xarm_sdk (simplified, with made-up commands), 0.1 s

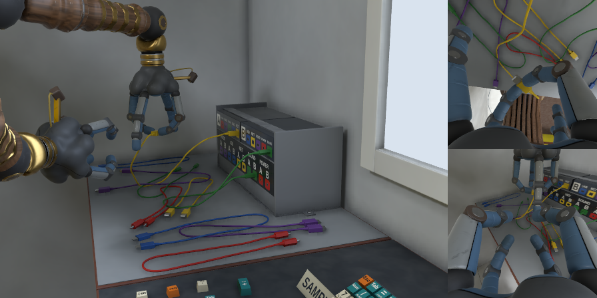R 479 -9 980, 54 82 -18, 52 -49 -69, 54, tips 0 -37 179, 37 0 179, 0 37 179, -38 0 179. L 632 148 963, 0 0 -100, 83 -55 0, 9, tips 0 14 161, 116 0 177, 0 -15 161, -115 0 177. Base. Camera 460 -1056 1209, 27 93 -23, 96 -29 -3
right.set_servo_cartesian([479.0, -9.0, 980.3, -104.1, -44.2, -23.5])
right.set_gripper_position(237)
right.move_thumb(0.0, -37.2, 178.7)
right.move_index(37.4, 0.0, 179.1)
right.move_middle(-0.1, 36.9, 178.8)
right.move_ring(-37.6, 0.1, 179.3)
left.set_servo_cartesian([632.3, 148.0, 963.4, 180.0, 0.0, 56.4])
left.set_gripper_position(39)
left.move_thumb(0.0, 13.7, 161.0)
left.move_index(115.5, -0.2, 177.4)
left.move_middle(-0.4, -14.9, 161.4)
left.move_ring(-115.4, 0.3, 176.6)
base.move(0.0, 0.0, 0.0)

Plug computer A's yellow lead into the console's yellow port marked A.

right.set_servo_cartesian([485.1, -8.8, 983.1, -104.2, -44.2, -23.5])
right.set_gripper_position(236)
right.move_thumb(0.0, -37.1, 178.7)
right.move_index(37.9, 0.0, 178.9)
right.move_middle(-0.1, 37.4, 178.9)
right.move_ring(-37.5, 0.0, 179.3)
left.set_servo_cartesian([632.3, 147.9, 963.5, 180.0, 0.0, 56.4])
left.set_gripper_position(0)
left.move_thumb(0.0, 0.7, 152.1)
left.move_index(115.4, -0.2, 177.5)
left.move_middle(-0.4, 5.1, 145.4)
left.move_ring(-115.5, 0.3, 176.5)
